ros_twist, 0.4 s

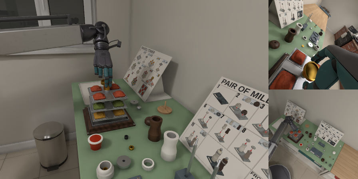R 702 313 191, -2 0 -100, 23 -97 -1, 61, tips 14 10 122, 23 86 123, 7 86 123, -8 31 74, -18 31 65. Base. Camera 780 -378 452, 6 92 -40, 100 -5 4

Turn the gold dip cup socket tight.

twist: {linear: {x: 0.000, y: -0.001, z: -0.001}, angular: {x: 0.03, y: 0.02, z: 2.01}}
gripper: {position: 0.061}
thumb: {thumb_x: 0.000, thumb_y: 0.000, thumb_z: 0.000}
index: {index_x: 0.000, index_y: 0.000, index_z: 0.000}
middle: {middle_x: 0.000, middle_y: 0.000, middle_z: 0.000}
ring: {ring_x: -0.002, ring_y: 0.002, ring_z: 0.005}
little: {little_x: 0.000, little_y: 0.002, little_z: 0.004}
cmd_vel: {linear: {x: 0.000, y: 0.000}, angular: {z: 0.000}}
